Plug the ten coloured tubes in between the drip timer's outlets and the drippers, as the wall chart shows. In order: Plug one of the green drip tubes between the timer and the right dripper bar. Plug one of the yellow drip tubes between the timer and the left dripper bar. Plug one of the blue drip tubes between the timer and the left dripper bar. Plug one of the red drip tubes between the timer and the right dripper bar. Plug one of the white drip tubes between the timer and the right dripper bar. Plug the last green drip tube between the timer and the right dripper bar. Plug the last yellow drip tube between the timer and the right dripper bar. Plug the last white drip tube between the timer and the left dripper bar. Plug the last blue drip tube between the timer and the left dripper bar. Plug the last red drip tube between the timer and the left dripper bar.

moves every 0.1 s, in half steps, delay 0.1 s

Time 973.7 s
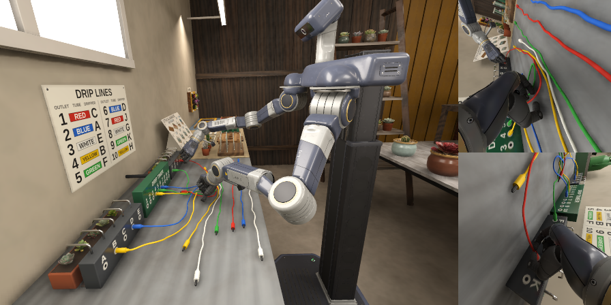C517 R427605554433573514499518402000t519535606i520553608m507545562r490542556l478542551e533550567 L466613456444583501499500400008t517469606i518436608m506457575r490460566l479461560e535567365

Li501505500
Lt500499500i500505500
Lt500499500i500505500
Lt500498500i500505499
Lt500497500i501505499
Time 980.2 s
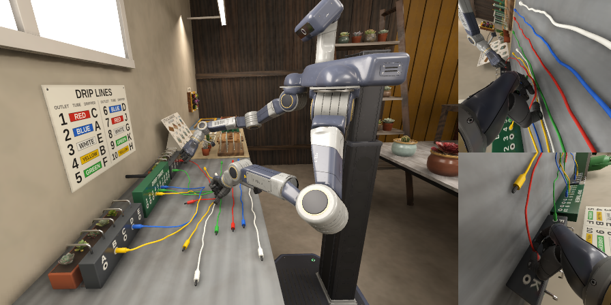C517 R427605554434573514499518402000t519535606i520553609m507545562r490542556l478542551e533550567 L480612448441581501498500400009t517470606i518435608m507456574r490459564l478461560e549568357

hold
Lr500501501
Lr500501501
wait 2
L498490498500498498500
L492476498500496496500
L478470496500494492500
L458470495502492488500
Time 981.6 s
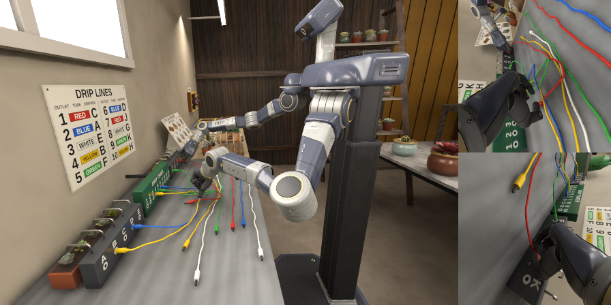C517 R427605554434573514499518402000t519535606i520553609m507545562r490542556l478542551e533550567 L462604446455589495511500401009t517470606i518436608m507456574r490460566l479461560e534562361

L464510497500492494500
L480510496500496496500
L492504498
hold
hold
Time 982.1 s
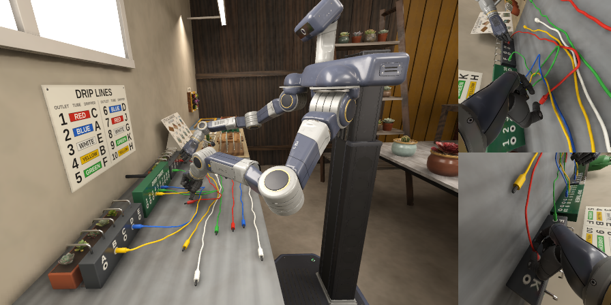C517 R427605554434573514499518402000t519535606i520553609m507545562r490542556l478542551e534550567 L455606446460591493516499401009t517470606i518436608m507456574r490460566l479461560e528560365

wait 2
L502510498500500508500
L504520498498500516500
L504524500498500516500e520518498
L502526502498500514500e516516502
L502526500e514514504
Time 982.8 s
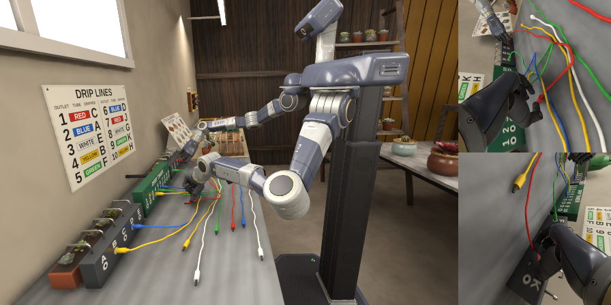C517 R427605554434573514499518402000t519535606i520553609m507545562r490542556l478542551e534550567 L455609445452588492515500401009t517470606i518436608m507456574r490460566l479461560e531563364

L502520498e508510504
L502510498e502504502
Le498500500
L500500500
hold
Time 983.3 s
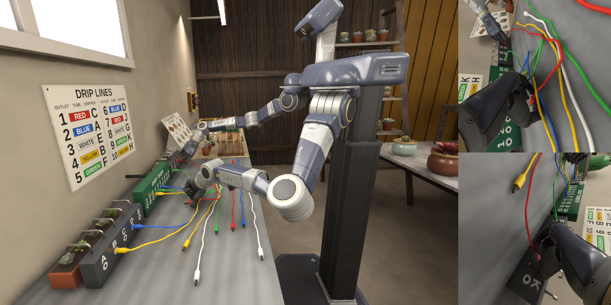C517 R427605554434573514499518402000t519535606i520553609m507545562r490542556l478542551e533550567 L455613445449586492516500401009t517470606i518436608m507456574r490460566l479461560e534565365

Lt500496500i500504500
Lt500495500i500505500
hold
Li500505500
Li500505500
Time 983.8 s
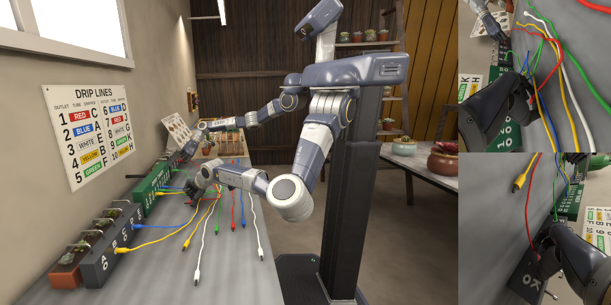C517 R427605554434573514499518402000t519535606i520553609m507545562r490542556l478542551e534550567 L455613445449586492516500401003t517466606i518440608m507456574r490460566l479461560e533565365

Lt500501499i500502499
Lt501496497i501505496m500500498r500500498l500500498
Lt502491495i502508494m500500497r500500497l501500497
Lt502490495i502509495m500500497r500500497
Lt501489495i502510495m500500497r500500497l501499497
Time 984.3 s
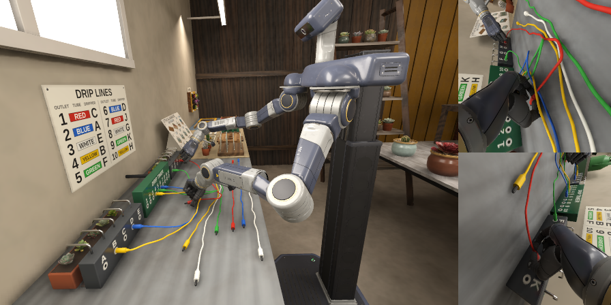C517 R427605554434573514499518402000t519535606i520553609m507545562r490542556l478542551e534550567 L455613445449586492516500401002t518466605i518442607m507456573r490460565l478461558e533565365

Lm500500497r500500497
Li502511495m500500497r500500497l500500498
Lt501490496m500500497r500500497l500500498
hold
L500498500t501489495i499511494m500500497r500499498l500499498
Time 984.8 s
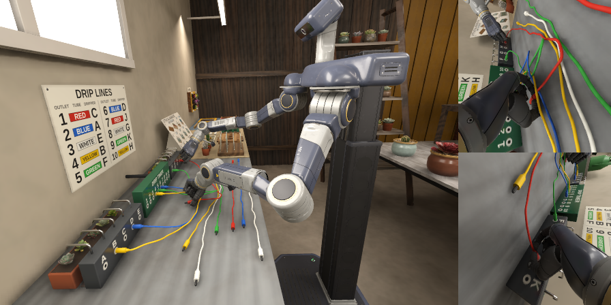C517 R427605554434573514499518402000t519535606i520553609m507545562r490542556l478542551e534550567 L455613446449586492516500401000t517465605i521443608m507456567r490460560l479460554e533565365

L498494498
L496486498i501512493m500500497r499499498l500499498
L494480500
L490476500
L490474500m500499499r500498499
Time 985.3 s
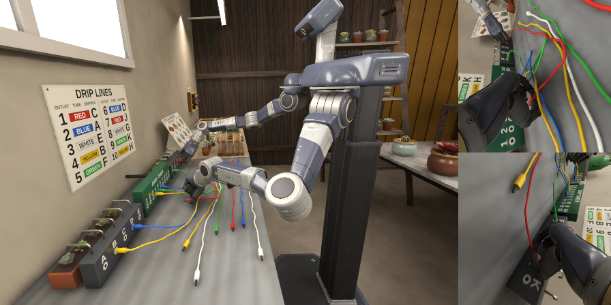C517 R427605554434573514499518402000t519535606i520553609m507545562r490542556l478542551e534550567 L454611445449586492515500401000t517465605i518443608m507456563r490459557l478459551e532564365

L490476500
L494484500
hold
L502500498500500502500
hold
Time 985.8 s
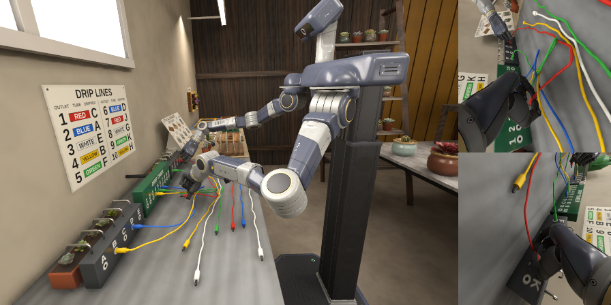C517 R427605554434573514499518402000t519535606i520553609m507545562r490542556l478542551e534550567 L452606446449586492516500401001t517465605i518443608m507455563r490457556l478459551e530561365

hold
hold
L496492514498502500500t502486493i503514491
L491486530494504502500t503481489i504519487
L487482542488506506500t503480488i504520486
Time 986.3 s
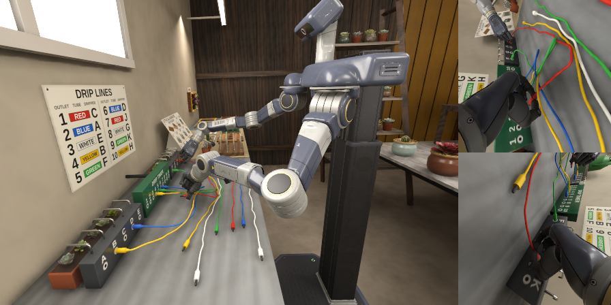C517 R427605554434573514499518402000t519535606i520553609m507545562r490542556l478542551e534550567 L452605447449585492515500401001t517465605i518443608m507455563r490457556l478459551e529561365

L483480552486508508500t504480488
L479480556482510510500i504520486
L477484556480512512500e445466551
L475486555480512512500
L471490555482512510500
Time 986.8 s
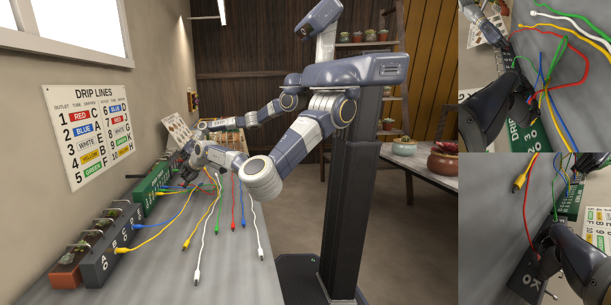C517 R427605554434573514499518402000t519535606i520553609m507545562r490542556l478542551e534550567 L446601460441579484507486401000t516464605i519444608m507455563r490457556l478459551e516555377

L465496551482512510500
L461504543484512510500
L457516527488508506500
L458524513492506504500
L466524505
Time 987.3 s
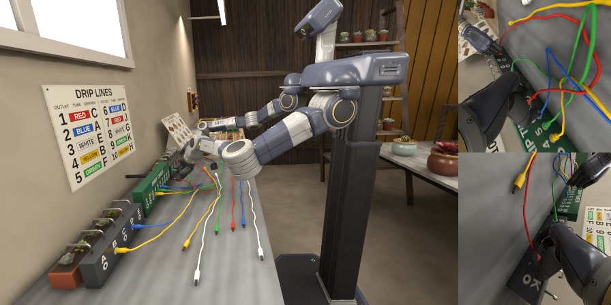C517 R427605554433573514499518402000t519535606i520553609m507545562r490542556l478542551e534550567 L435601473433571479499470404000t516464605i519444608m507455563r490457556l478459551e506548393

L478518500
L490510498t504482490i504518488l500499500
Lt504486493i503514491m500499499r500499499l500499499
Lt503490496i502510494
Lt502491497i502510495
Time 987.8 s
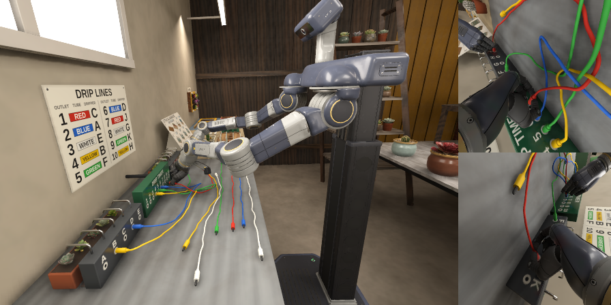C517 R427605554434573514499518402000t519535606i520553609m507545562r490542556l478542551e534550567 L430605473432570479498469405000t516464605i518444608m507455562r490457556l478458551e505549397

Lt502491496
Li502510494m500501501
hold
hold
Lt502489495i501511493r500500501l500500501
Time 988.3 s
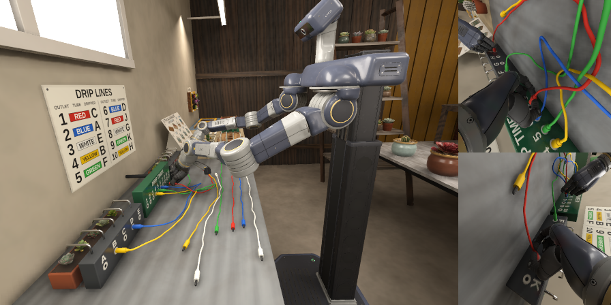C517 R427605554434573514499518402000t519535606i520553609m507545562r490542556l478542551e534550567 L430605473432570479498469405001t517465606i520443609m507455562r490457555l478458550e505549397

Li500512493
hold
Lt503490495
Lt504490495i494510493
hold
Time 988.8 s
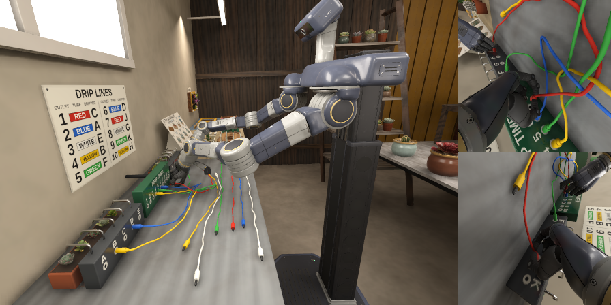C517 R427605554434573514499518402000t519535606i520553609m507545562r490542556l478542551e534550567 L430605473432570479498469405000t516464605i527445608m507455563r490457556l478458551e505549397

hold
hold
hold
hold
hold
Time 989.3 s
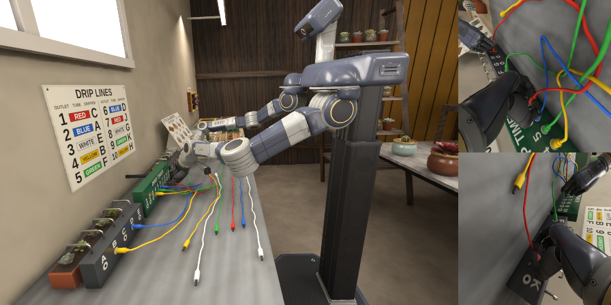C517 R427605554434573514499518402000t519535606i520553609m507545562r490542556l478542551e534550567 L430605473432570479498469405000t517465605i520444608m507455563r490457556l478458551e505549397

Lt504489495i500511493
hold
hold
hold
hold
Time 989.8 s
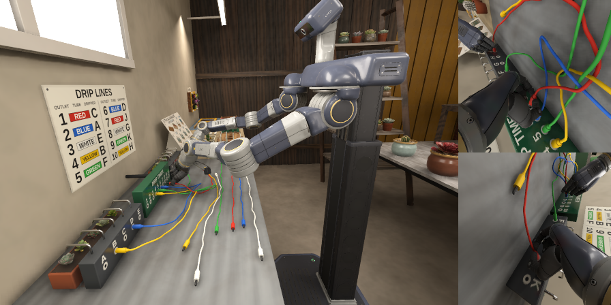C517 R427605554434573514499518402000t519535606i520553609m507545562r490542556l478542551e534550567 L430605473432570479498469405001t519465605i518443608m507455563r490457556l478458551e505549397

hold
hold
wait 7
Lt501489496
hold
hold
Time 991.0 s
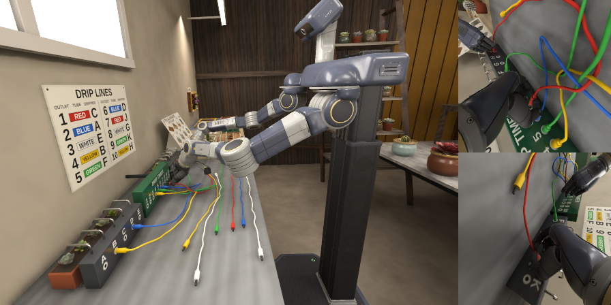C517 R427605554434573514499518402000t519535606i520553609m507545562r490542556l478542551e534550567 L430605473432570479498469405001t519465605i519444608m507455563r490457556l478458551e505549397

hold
hold
hold
hold
hold
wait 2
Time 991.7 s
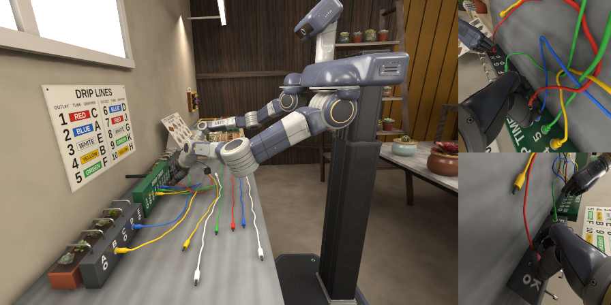C517 R427605554434573514499518402000t519535606i520553609m507545562r490542556l478542551e534550567 L430605473432570479498469405001t518465606i519444608m507455563r490457556l478458551e505549397

hold
hold
hold
hold
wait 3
Lt501488494
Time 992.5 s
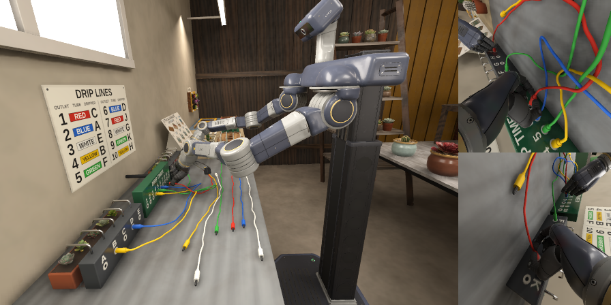C517 R427605554434573514499518402000t519535606i520553609m507545562r490542556l478542551e534550567 L430605473432570479498469405001t518465606i519444608m507455563r490457556l478458551e505549397

hold
hold
hold
hold
L500500498
L492502500500500488500
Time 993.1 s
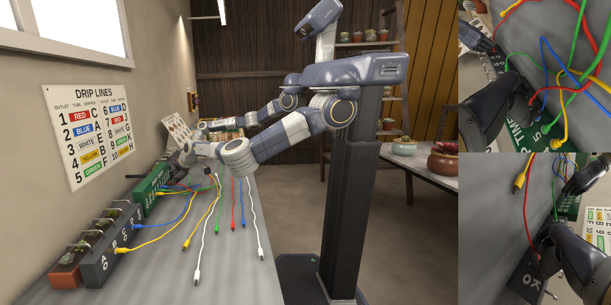C517 R427605554434573514499518402000t519535606i520553609m507545562r490542556l478542551e534550567 L430605473432570479498469405001t518465606i519444608m507455563r490457556l478458551e505549397

L484504502500500478500
L484500504500500484500t501487494i502512493
L488498502t502485492i503514491
L492500498t502485492i501515490
L492498496
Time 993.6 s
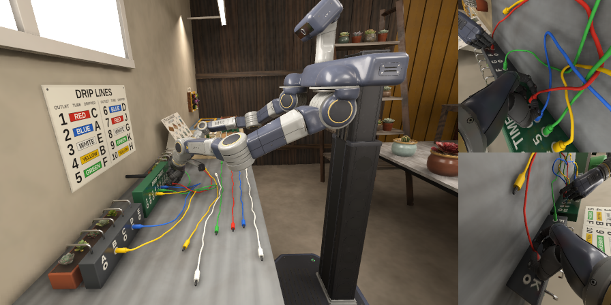C517 R427605554433573514499518402000t519535606i520553609m507545562r490542556l478542551e534550567 L426606474440577478495469405000t516464605i521443608m507455563r490457556l478458551e504546403

L490498498
L486496498t504485492
L482496494t503483491i503517488
L480496492500500502500t503481490i504519487
L480496492t502481490
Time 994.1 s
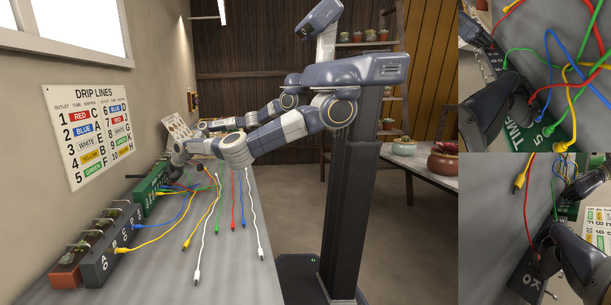C517 R427605554433573514499518402000t518535606i520553609m507545562r490542556l478542551e533550567 L425606474440577479494469405000t519464604i519443607m507455563r490457556l478458551e504546406

hold
L494500496t501486493i503513492
Lt501485491i503515490
Li504516489
Lt502483489i504517488
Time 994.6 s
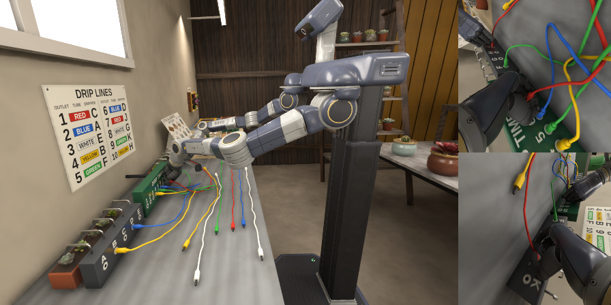C517 R427605554433573514499518402000t518535606i520553609m507545562r490542556l478542551e533550567 L423606474439576479494469405000t519458604i519449606m507455562r490457556l478458550e503546406

hold
Lt502482488i504518487
Lt502482488i504517487
L498500496t501489493i503510492m500500502r499501502l500501501
L500500498t500502500i500496498m500501504r500502506l500501504
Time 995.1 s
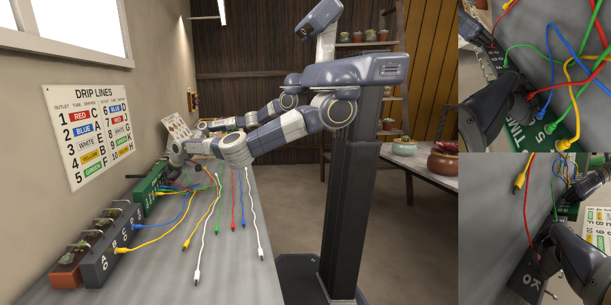C517 R427605554433573514499518402000t518535606i520553609m507545562r490542556l478542551e533550567 L423606474438576479494469405000t519458605i519449607m507455562r490457556l478458550e503546406

Lt499511502i499488500m500501510l500502508
L500500498t499512503i499488501m500501507l500502506e498492504
L504498498500498500500t499510503i499491501m499500506r500500502l500501504e498492496
L508498496500498504500t500505501i499496499m499500505r500500502l500500504
L518498496500496512500t500503500m499500506l500500504
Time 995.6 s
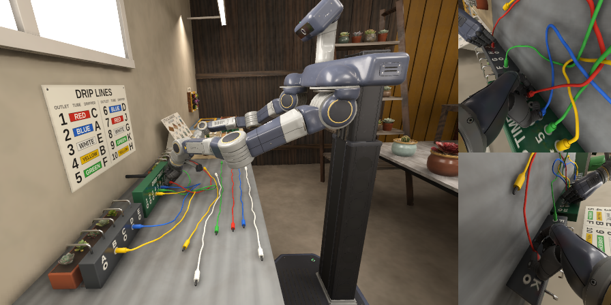C517 R427605554434573514499517402000t518535606i520553609m507545562r490542556l478542551e533550567 L424606474438576479495469405009t518470607i518435608m506457572r490459563l479461557e503545405

L528498497500496514500t500502499i499500500m500500503r500500502l500500502
L520498500500498510500t500501499i500502500m500499500
L508498500t500499500m500500499r500501501l500500499
Lt500499500r500501501
Lt500499500
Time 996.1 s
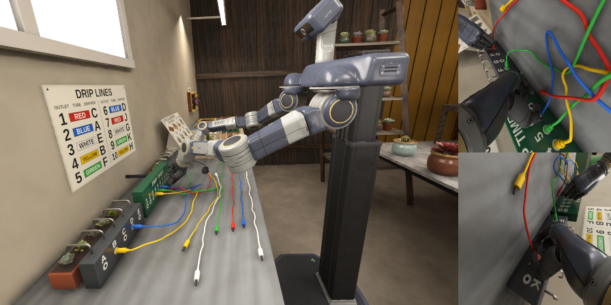C517 R427605554434573514499518402000t518535606i520553609m507545562r490542556l478542551e534550567 L427605474432570478499469405010t518471606i518435608m506457574r490459565l479461560e504547400

hold
hold
L512488494
L522478492502502500500
L526480487502512496500
L526486483502524494500
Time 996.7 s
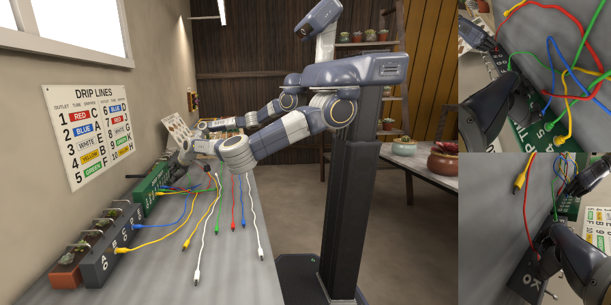C517 R427605554434573514499518402000t518535606i520553609m507545562r490542556l478542551e534550567 L429603473432570478498469405009t518470606i518436608m506457574r490460566l478461560e505546397

L524490484504530492500
L522496484506532492500
L520500484506534492500
L518502482504534492500e508506484
L516506482504532492500
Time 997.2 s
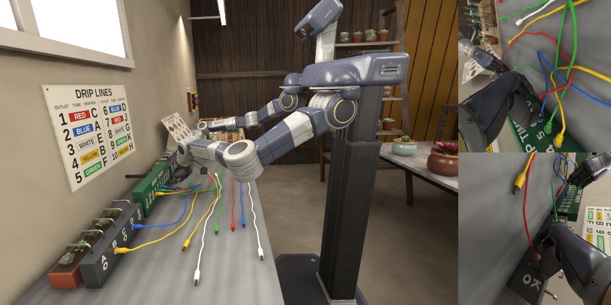C517 R427605554434573514499518402000t518535606i520553609m507545562r490542556l478542551e534550567 L436601470435576502468474409009t518470606i518436608m506457574r490460566l478461560e507548388

L516508482504528492500
L514510484504522494500
L510508486502518496500
hold
hold
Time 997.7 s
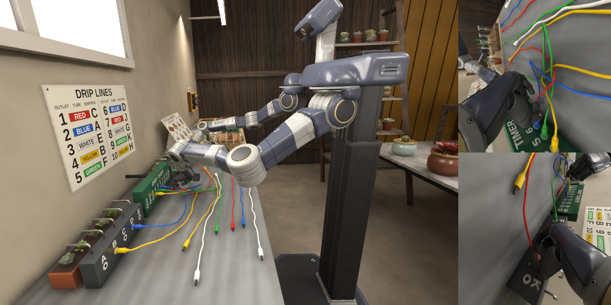C517 R427605554434573514499518402000t518535606i520553609m507545562r490542556l478542551e534550567 L440603466441579518447479418009t518470606i518436608m506457574r490460566l478461560e509551386

hold
hold
hold
L504504498502504498500
L508508498504510498500
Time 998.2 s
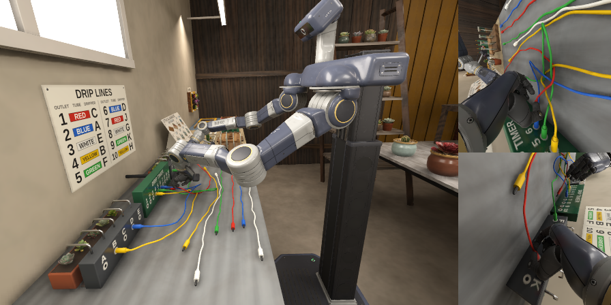C517 R427605554434573514499518402000t518535606i520553609m507545562r490542556l478542551e534550567 L440603467441579518447479418009t518470606i518436608m506457574r490460566l478461560e509551386

L510514498504510498500
L508516498504508498500
L506514498502506498500
L504512498
hold
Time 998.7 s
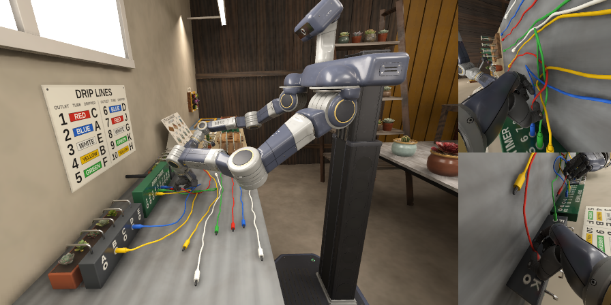C517 R427605554434573514499518402000t518535606i520553609m507545562r490542556l478542551e534550567 L441607467445580524440483422009t518470606i518436608m506457574r490460566l478461560e510553387

hold
hold
Lt500496500i501505500
hold
Lt500496500i501505500
Li500505500
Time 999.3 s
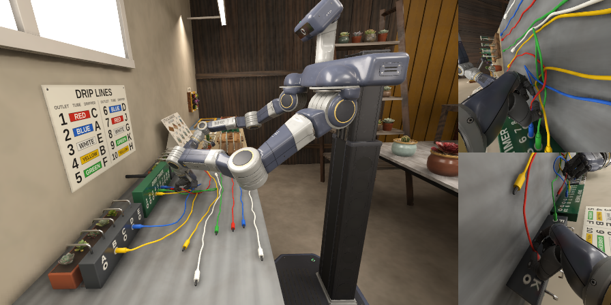C517 R427605554434573514499518402000t518535606i520553609m507545562r490542556l478542551e534550567 L442608467445580524440483422004t518467606i519440608m506457574r490460566l478461560e510554387

Lt500498500i500505500
Lt500498500i500505500
Lt500497500i501505500
Lt500497500i501505499
Lt500497500i501505499
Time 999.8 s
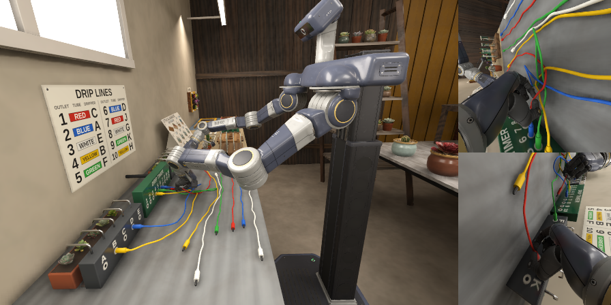C517 R427605554434573514499518402000t518535606i520553609m507545562r490542556l478542551e534550567 L442608467445580524440483422000t518464607i519446609m506457574r490460566l478461560e510554387

Lt500497499i501505498
Lt499495499i500503498
Lt500497498i500504497
Lt500495497i501506496m500500498r500500498l500500498
Lt501493496i502509495m500500497r500500497l501500497
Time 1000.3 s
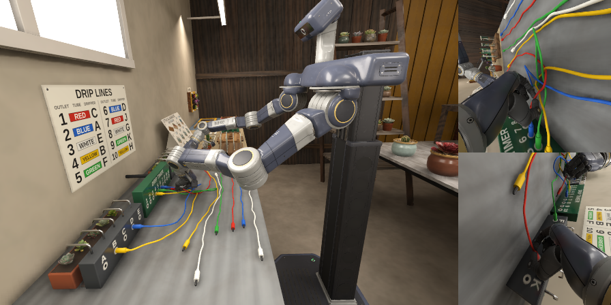C517 R427605554434573514499518402000t518535606i520553609m507545562r490542556l478542551e534550567 L442608467445580524440483422000t518463607i519447609m506457574r490460566l478461559e510554387

Lt500493496m500500497
Li500508495m501500497r500500497l501499497
Lm501500497r500500497
Lm500500497l500500498
Lm500500497r500500497l500500498
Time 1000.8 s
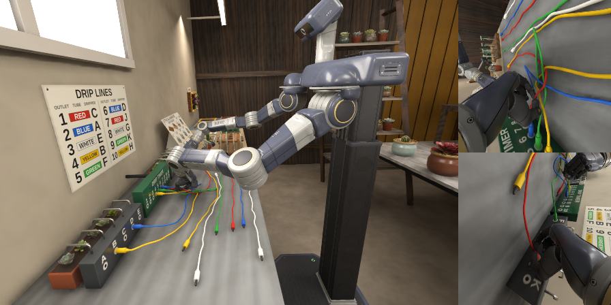C517 R427605554434573514499518402000t518535606i520553609m507545562r490542556l478542551e534550567 L442608467445580524440483422000t518463606i519448608m507457569r491460560l479460555e510554387

Lm500500497l500500498
L500496502m500500497r499499497l500499498
L500488508m500500497l500499498
L500484518504504498500m500499498
L499484526508510496500m500499498r500499499l500499499
L495490530510514494500
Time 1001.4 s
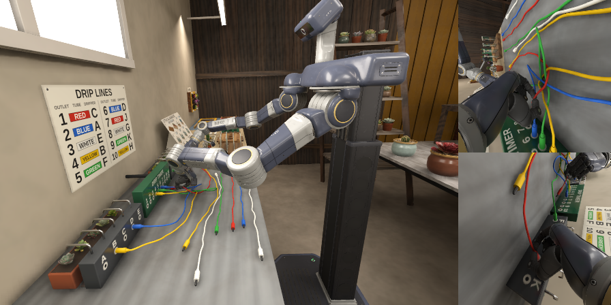C517 R427605554434573514499518402000t518535606i520553609m507545562r490542556l478542551e534550567 L441606468445580525440483422000t518463606i519448608m507457564r490459557l478459552e510553389

L493496534510516494500m500499499r500498499
L493500534512516494500
L495504532512516492500
L497512530510514494500
L496520524508510496500
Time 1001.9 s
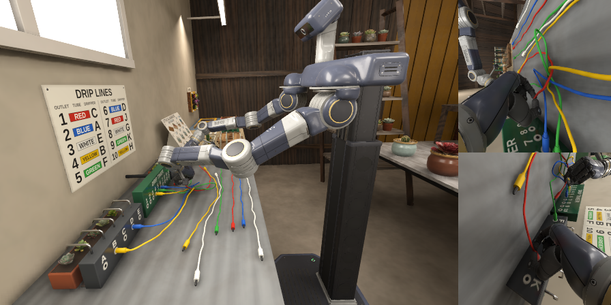C517 R427605554434573514499518402000t518535606i520553609m507545562r490542556l478542551e534550567 L440605478456580541428496431000t518463606i519448608m507455563r490457556l478458551e506551403

L498524516
L500522508
L502516500
hold
L504500498
